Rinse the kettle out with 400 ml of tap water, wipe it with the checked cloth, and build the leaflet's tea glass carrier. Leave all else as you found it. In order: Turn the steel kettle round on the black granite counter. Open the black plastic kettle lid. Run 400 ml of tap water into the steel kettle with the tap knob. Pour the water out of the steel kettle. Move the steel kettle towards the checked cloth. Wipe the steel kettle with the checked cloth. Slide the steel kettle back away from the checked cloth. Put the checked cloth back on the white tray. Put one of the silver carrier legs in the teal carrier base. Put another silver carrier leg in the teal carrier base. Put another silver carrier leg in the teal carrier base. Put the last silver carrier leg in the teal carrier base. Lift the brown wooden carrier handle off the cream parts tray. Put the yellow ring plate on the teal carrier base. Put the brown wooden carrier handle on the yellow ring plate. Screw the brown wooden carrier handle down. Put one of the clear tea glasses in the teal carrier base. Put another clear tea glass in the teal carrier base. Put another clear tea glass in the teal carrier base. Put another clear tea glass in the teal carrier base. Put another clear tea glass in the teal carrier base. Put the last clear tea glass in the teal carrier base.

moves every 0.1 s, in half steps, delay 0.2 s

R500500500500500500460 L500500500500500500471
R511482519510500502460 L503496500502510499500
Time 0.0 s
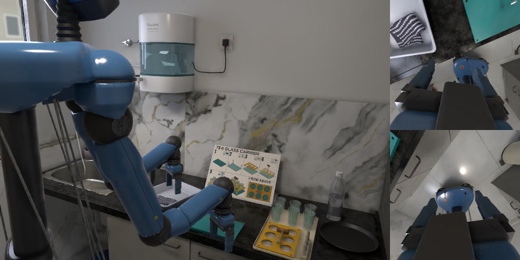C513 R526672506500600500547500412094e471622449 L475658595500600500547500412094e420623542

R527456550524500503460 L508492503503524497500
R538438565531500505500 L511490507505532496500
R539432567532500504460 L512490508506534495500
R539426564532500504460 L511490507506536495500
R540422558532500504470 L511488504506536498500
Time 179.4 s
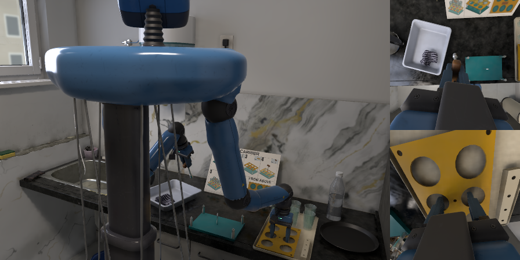C513 R599700558500600500589500454058e540624508 L492632611522588542578510438017e429628546

R499498498500500500460
R500498500500500500461
hold
hold
hold
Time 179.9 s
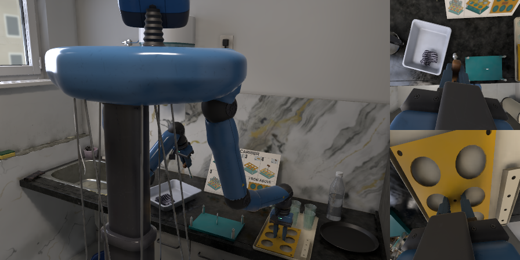C513 R599700559500600500589500454028e540624508 L492632611522588542578510438017e429628546

hold
R500456500
R495414504500498500500
R473408518500494500500
R448424531500486500500
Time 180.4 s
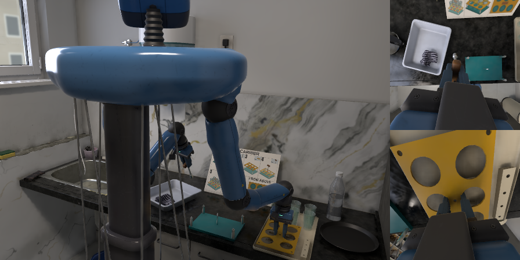C513 R599694559500600500589500455028e539624508 L492632611522588542578510438017e429628546

R431450546500478500500
R421476555500472500500
R415492557500468503500
R413498559501466502500
R413498559500466500500
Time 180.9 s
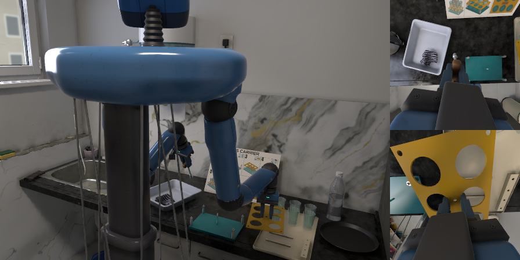C513 R580680572500600500597500476028e532625508 L492632611522588542578510438017e429628546

R412498557500466500500
R413496559501466502500
R413496559501466502500
R413498559501466502500
R413498559501466502500
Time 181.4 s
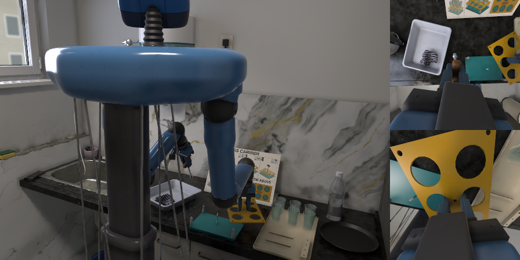C513 R559680586500600499600500505028e528625512 L492632611522588542578510438017e429628546

R413498559501466502500
R421496555500470500500
R451496532500482500500
R482496510
R500498500 L502498499
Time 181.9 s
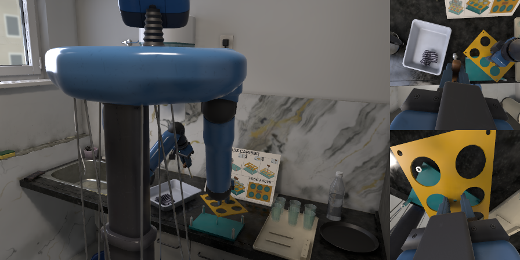C513 R536680602500600499594500535028e524622522 L492632611522588542578510438017e429628546

hold
R502498499
hold
B500499502
B498495506
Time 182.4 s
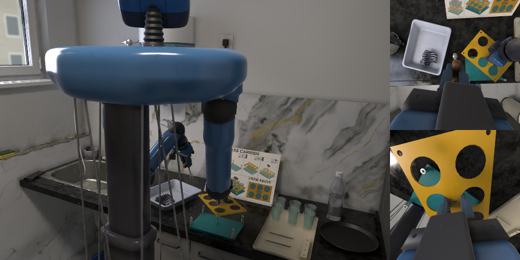C513 R536680602500600500593500535028e523622523 L492632611522588542578510438017e429628546

B496488512
B495481518
B494475523
B492470528
B491465534
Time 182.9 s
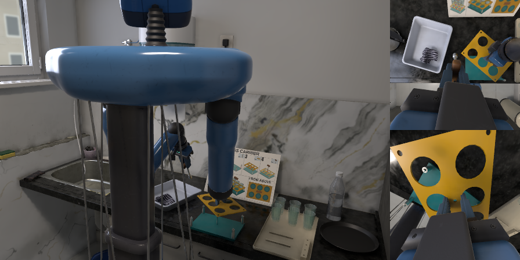C513 R535680601500600499592500540028e526622522 L491632609520588543581510442017e431628541

B491460539
B490456542
B489453545
B488451548
B488450549
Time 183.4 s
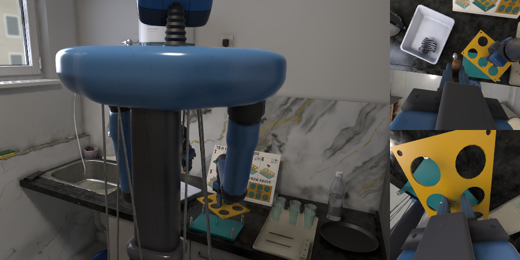C513 R537680597500600500585500552028e538622517 L492632597514588546588510454017e442628523

B488448550
B488448550
B489449549
B489451547
B489453546
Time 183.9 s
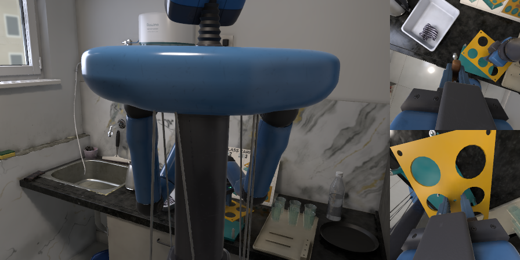C513 R540680591500600500574500568028e556622513 L496632583505588548595510472017e460628501

B489457543
B490460539
B491465534
B493470529
B494475524
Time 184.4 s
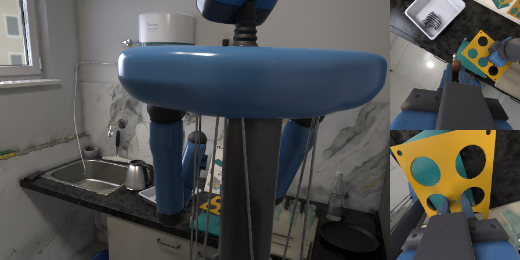C513 R543680587500600500561500579028e573622513 L501632572497588548599510488017e480628484

B495481518
B497488512
B498494506
hold
hold
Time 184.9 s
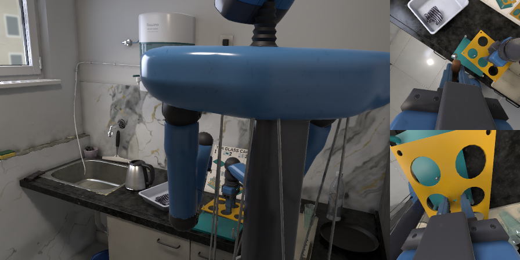C513 R545680586500600500555500583028e581622514 L505632568493588547599510495017e491628478

hold
hold
hold
hold
hold
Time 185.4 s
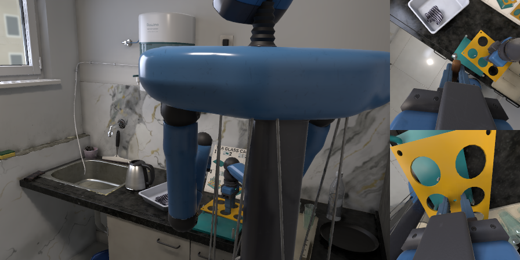C513 R544680585500600500555500583028e581622514 L504632567493588547599510495017e491628477

hold
R494498500
R469498498500492500500
R442500497500486500500
R435508498500486500500
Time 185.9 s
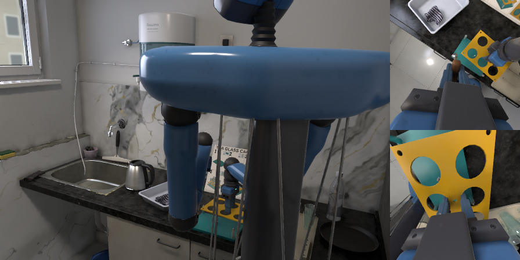C513 R543680585500600500555500584028e581622514 L504632567493588547599510495017e491628478

R443512499501486502500
R467508499
hold
hold
hold
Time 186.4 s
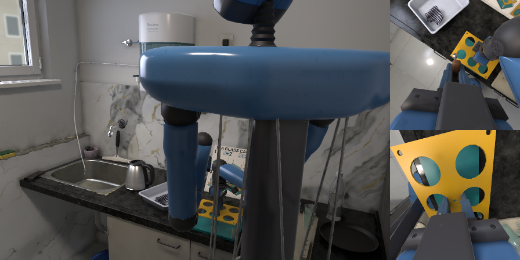C513 R530683585500600500545500589028e574619518 L504632567493588547599510495017e491628478

hold
hold
hold
R497504500
R496512501500498500500
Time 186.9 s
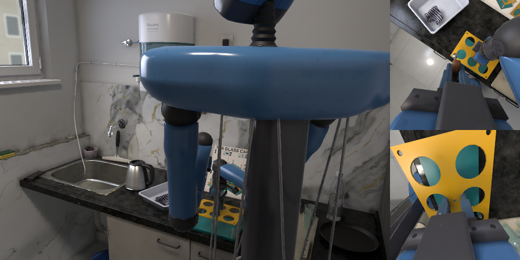C513 R530683585500600500545500589028e574619518 L504632567493588547599510495017e491628478

R497516503
R498516501
R500518500
R500518500
R500518500
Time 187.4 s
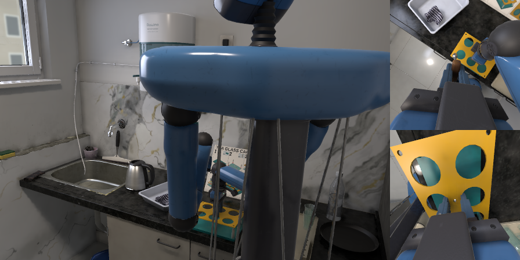C513 R530687585500600500545500590028e573618519 L504632567493588547599510495017e491628477

R499518498
hold
R500516497
hold
hold
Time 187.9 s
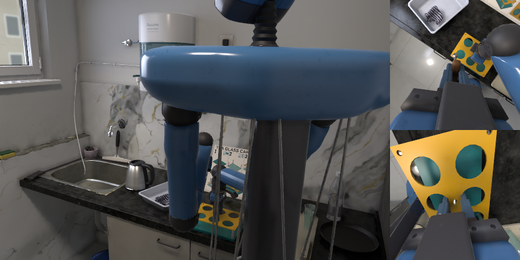C513 R530689586500600501545499589028e573618520 L505632567493588548599510495017e491628477

R500506497
R500498497
R500496497499502498500
R500492497
hold
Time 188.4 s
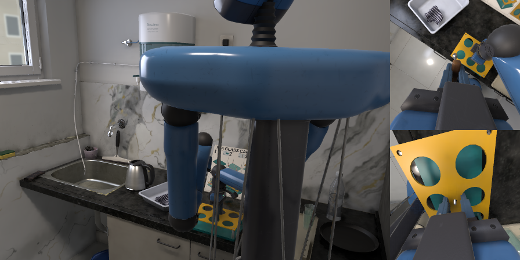C513 R530689586500600501545500589028e573618519 L504632567493588547599510495017e491628477

hold
hold
hold
hold
hold
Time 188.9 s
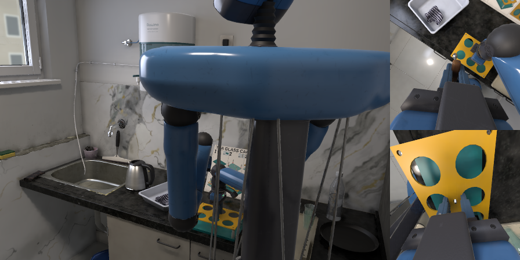C513 R530688585501600500545500589028e573618519 L504632567493588547599510495017e491628478

R502502499
R502506499
R502510499
R500510500
R500508500
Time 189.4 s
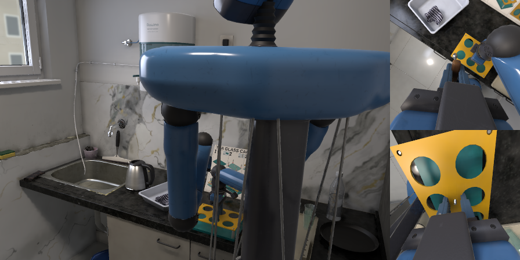C513 R530690585500600500545500589028e573618519 L504632567493588547599510495017e491628478

R500506497501502502500
hold
hold
R500504500501500502528
R500502500
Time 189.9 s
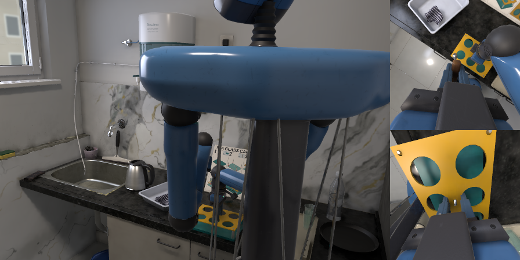C513 R530690585500600500545500589028e573618520 L504632567493588547599510495017e491628477

hold
hold
hold
hold
hold
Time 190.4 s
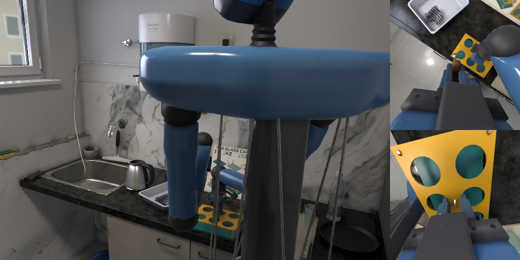C513 R530690585500600500545500589028e573618519 L504632567493588547599510495017e491628477

hold
hold
hold
R500452497
R505412503500502500500 L503504503497500500500
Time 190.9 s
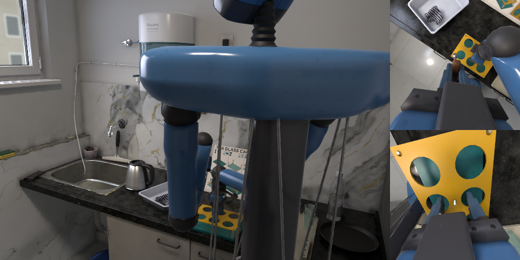C513 R530691585500600500545500589056e573618519 L504632567493588547599510495017e491628478

R533434527500510500500 L522528523489500499500
R566474549499520498500 L545554546479502497500
R582492559499524498500 L555564558472502495500
R588494559500524500500 L558564556471502494500
R588492554500522500500 L560560549468502493500
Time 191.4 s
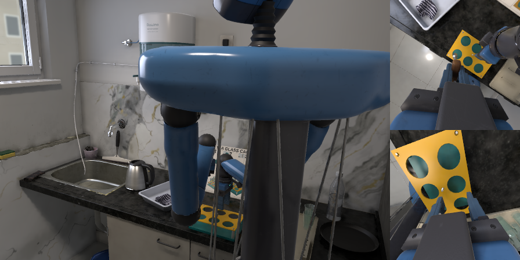C513 R540677592500600500554500584056e576618521 L510640574495593537599508493017e494627485

R589490545500522500500 L562556542466500495500
R589488539500522500500 L560548533466500495500
R592490534500522500500 L555536524468500496500
R594490533500522497500 L533518514480500498500
R597490530500522497500 L511504504
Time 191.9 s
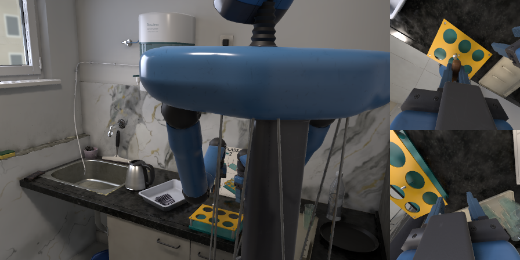C513 R567675606499600500573501568056e586616529 L528657587499600503600501492017e504617512

R597490524500522500500
R597492517500522500500
R597490514502522499500
R597488512502522499500 L500500500
R599490508500522500500
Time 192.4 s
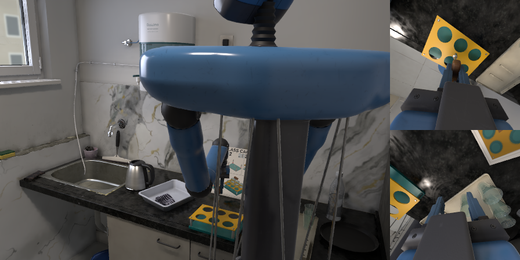C513 R592673613500600500585501553056e594614533 L530658587500600500600500492017e504616513

R600492503499522498500
R601492498500520497500
R600490493502520499500
R599488489500522500500
R590490486500520500500
